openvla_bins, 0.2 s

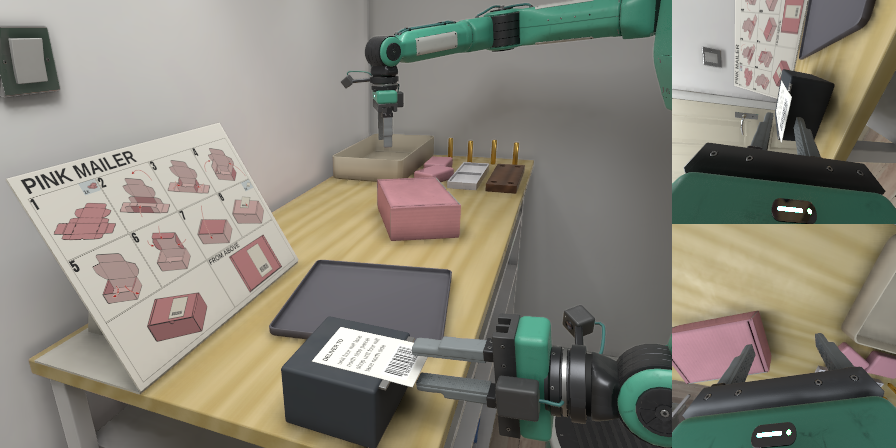R 124 -216 1298, 5 94 35, -5 -34 94, 90. L 97 149 543, -89 1 45, 16 94 29, 32. Base. Camera 407, -4 -94 -34

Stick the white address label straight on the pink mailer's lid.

128 128 128 128 128 128 208 122 129 132 128 128 128 74 128 128 128
